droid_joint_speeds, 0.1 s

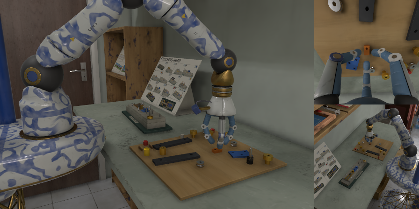R joints 31 44 13 89 -12 48 -71, 540 -199 45, 0 0 -100, 55 84 0, 30, tips 0 -23 146, 20 11 146, -20 12 147. Torso joints 588. Base. Camera 39 -784 351, 42 87 -24, 90 -44 -1

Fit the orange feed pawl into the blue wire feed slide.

[-0.02, 0.12, -0.02, -0.01, -0.03, -0.11, 0.02, 0.78, 0.000, 0.000, 0.000, 0.000, 0.000, 0.000, 0.000, 0.000, 0.000, 0.000, 0.000, 0.000, 0.00]
